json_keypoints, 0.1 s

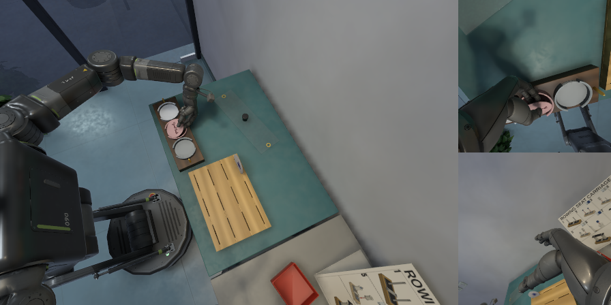R 461 -371 427, 41 90 -13, 91 -41 0, 96, tips 15 -12 123, 21 106 124, 4 106 125, -13 107 122, -28 104 102. L 442 248 66, -82 -38 -43, -39 -18 90, 11, tips 15 -33 124, 23 -61 125, 6 -58 123, -10 -41 63, -22 -40 56. Base. Camera 472 -249 840, 13 36 -92, 93 -37 -1
{"right": {"points": [412.3, -479.0, 443.0, 408.3, -346.8, 427.1, 514.0, -394.5, 426.6], "thumb": [14.9, -12.0, 123.1], "index": [21.1, 105.6, 124.2], "middle": [3.9, 106.3, 125.3], "ring": [-12.5, 106.7, 121.6], "little": [-28.1, 104.4, 102.2]}, "left": {"points": [540.0, 293.6, 117.6, 435.9, 244.8, 79.9, 448.2, 250.5, 51.6], "thumb": [15.2, -33.0, 124.0], "index": [23.5, -61.2, 125.1], "middle": [5.8, -57.6, 123.3], "ring": [-9.8, -40.6, 63.4], "little": [-22.1, -39.9, 55.7]}, "base": [0.0, 0.0, 0.000]}

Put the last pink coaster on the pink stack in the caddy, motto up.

{"right": {"points": [412.6, -478.8, 443.0, 408.6, -346.5, 427.1, 514.3, -394.3, 426.6]}, "left": {"points": [537.8, 293.6, 129.8, 438.6, 246.8, 77.9, 456.6, 255.4, 48.0], "thumb": [15.3, -32.8, 124.1], "index": [23.5, -60.6, 125.1], "middle": [6.8, -66.8, 126.4], "ring": [-9.8, -40.4, 64.7], "little": [-21.5, -39.8, 57.7]}, "base": [-0.1, -0.1, 0.000]}
